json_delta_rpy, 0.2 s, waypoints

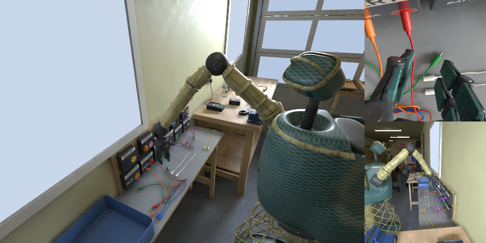R 761 -97 107, 3 -2 -100, -60 -80 0, 42. Base. Camera 325 843 942, 27 -84 -48, -96 -29 -2

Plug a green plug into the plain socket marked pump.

{"arm": {"position": {"x": -8.5, "y": -23.5, "z": 10.0}, "rotation": {"roll": -0.1, "pitch": 0.0, "yaw": -28.2}, "grip": 0.50}}
